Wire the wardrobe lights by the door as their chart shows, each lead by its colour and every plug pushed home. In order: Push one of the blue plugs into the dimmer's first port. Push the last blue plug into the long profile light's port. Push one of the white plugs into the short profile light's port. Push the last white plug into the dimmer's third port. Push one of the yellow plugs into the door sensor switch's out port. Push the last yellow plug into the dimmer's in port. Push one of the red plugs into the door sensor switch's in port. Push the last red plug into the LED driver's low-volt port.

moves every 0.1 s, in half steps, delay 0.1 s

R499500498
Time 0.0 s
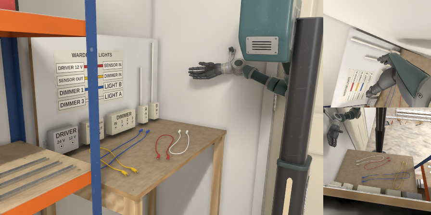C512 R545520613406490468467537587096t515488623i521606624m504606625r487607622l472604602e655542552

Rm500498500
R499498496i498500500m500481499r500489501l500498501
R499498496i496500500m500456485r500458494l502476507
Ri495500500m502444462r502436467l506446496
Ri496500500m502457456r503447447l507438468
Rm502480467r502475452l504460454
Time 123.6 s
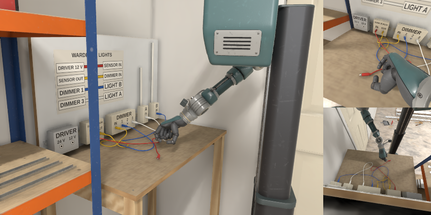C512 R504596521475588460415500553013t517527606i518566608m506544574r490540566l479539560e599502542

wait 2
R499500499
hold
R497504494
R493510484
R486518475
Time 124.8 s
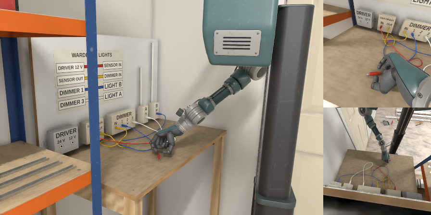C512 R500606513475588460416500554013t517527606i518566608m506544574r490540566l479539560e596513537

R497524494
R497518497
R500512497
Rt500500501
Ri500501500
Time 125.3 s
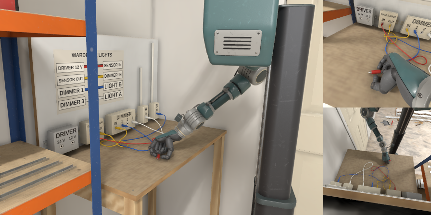C512 R499608513475588460416500554012t518527605i518566607m506544574r490540566l479539560e596516535

Ri499501501
hold
Rt499500501i499500501
R501506499500500500500t500504501i500496501
hold
R501508499t500505500i501495500
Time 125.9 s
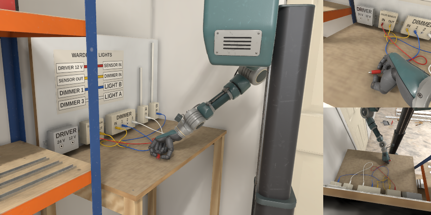C512 R499608513475588460416500554009t518530606i518564608m506544574r490540566l479539560e596516535

Ri501495500
Ri500495500
Ri500496500
Rt499499500i499500500
Rt499501499i500498499m500500499r500500499l500500499
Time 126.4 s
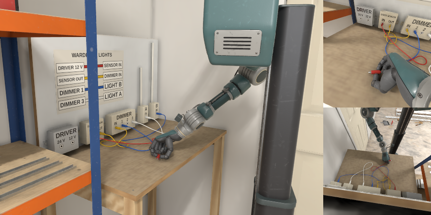C512 R499608513474588460416500554004t518532606i518560607m506544574r490540566l479539560e596517535

Rt500503499i501496499m500500497r500500497l501500497
hold
Rm500500497r500500497
Rt499503500m500500497r500500497l500500497
hold
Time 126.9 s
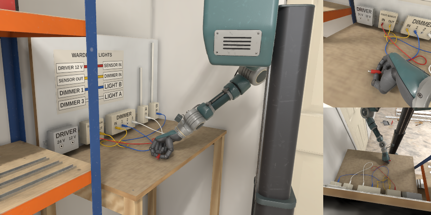C512 R499608513475588460416500554002t519534605i519558607m506544570r490540562l479539556e596517535

Ri500497499m500500497r500500497
Rt499503499i500496499m500500497r500500497l500501498
R501494499t499505498i500494498m500500497
R501478499t500507498i501493498m500500497r500501498
R493456499500504500500t500507497l500501498
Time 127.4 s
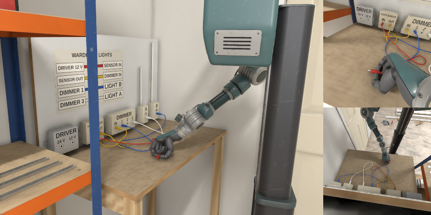C512 R499608513475588460416500554001t518534606i519557607m507544566r490540559l479540553e596515536

R486440497500510500500t500505498i501496498m500501498r499501498e499468524
R463440495499526499500t500503499i501497499r499501499l500501499e490490513
R438448492499542496500m500501500r499502499
R419462491497556494500
R412476489497560494500t500504498i500496498m500500501r500501500
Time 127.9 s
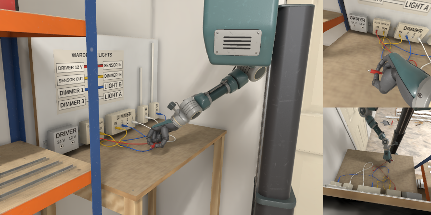C512 R487593513467589468434503575001t518534607i519557608m507545564r490542557l478541552e592519535

R409486489497562494500t500505498i500495498e436612417
R411492491497562494500i500496498m500500499e415606407
R411496491496564496500t500504498e400596402
R411498491496564496500m500499500e386580399
R409500492494564497500t500505498m500500501e373562400
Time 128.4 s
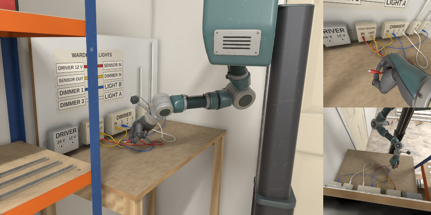C512 R466591511457589484479508597001t518534607i519556608m507545563r490543557l478541552e569545510

R408502491494562497500t500504498e366540408
R409504489493562499500e357516434
R408504491493562499500t500505498e350492467
R412504495494558500500t500504498e356478473
R417506496494554500500t500505498e367470458
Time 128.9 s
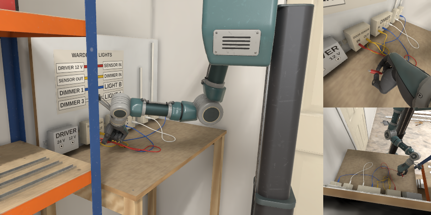C512 R439593510456589505539514591001t518534607i519556608m507545564r490543557l478541552e533548495

R428508496496546501500t500506497i501495497m500500499r500500499e385464454
R438510498497536500500i501494497l500501499
R455516503497522500500t500507497i501493497
R468520507499512501500t501508496m500500499r500501499
R484516507
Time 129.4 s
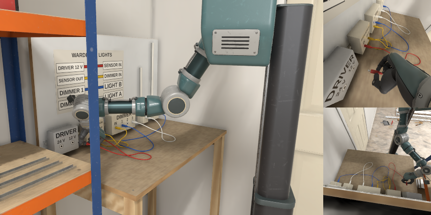C512 R424596511458590514562517576001t518534607i519556608m507545564r490542556l478542551e510540486

R494506503500500500500
R501500499t500505497i501496497
Rt500504498i501497498
Rm500500501r500499501l501499501
R493498501500498500500m500500502
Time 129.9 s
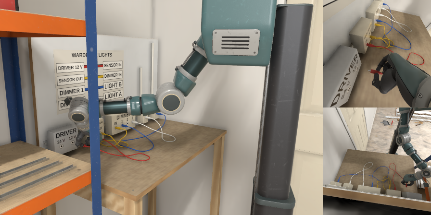C512 R423597512458590515563517576001t518534606i519556607m507545563r490543556l478542551e509539486

R482498507501494501500l501499502
R475496511501494501500
R476498513e473480513
R480496511e473478516
R486498509e477480514
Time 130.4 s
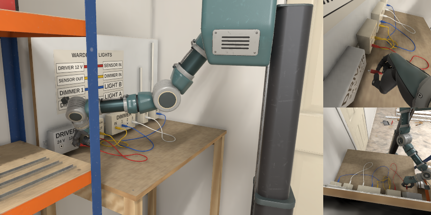C512 R417597515457589514560517578001t518534606i519556607m507545565r490542557l479541552e504535489

R490498507
R490498504
R492498503
R493498501
R494498500r500500501
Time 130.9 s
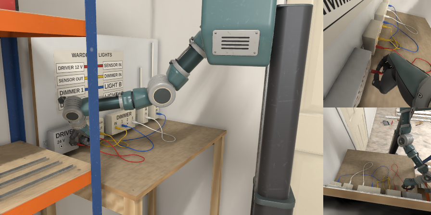C512 R415597516457589514561517578001t517534606i519556607m507545565r490542557l479541552e500532489

R497498500t501505498i500496498
Ri500495498m500500499r500501499l500501499
Rt502506497i501494497
Rt502508496i501493496
Rt503515491i503486491m500500501r500499500
